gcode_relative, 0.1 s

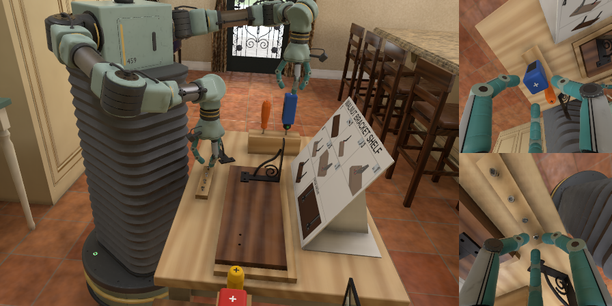R 412 13 52, 0 0 -100, -92 39 0, 25, tips 0 -20 147, 18 10 147, -18 10 147. L 498 336 252, 0 0 -100, 63 -78 0, 60, tips 0 38 146, 33 -19 146, -33 -19 146. Base. Camera 1072 -673 589, -57 68 -47, 75 66 4

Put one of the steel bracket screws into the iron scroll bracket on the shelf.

T1 G91 G1 X-0.5 Y0.0 Z-3.8
T2 G91 G1 X0.0 Y0.0 Z0.0 A0.0 B0.0 C0.0 S60.1
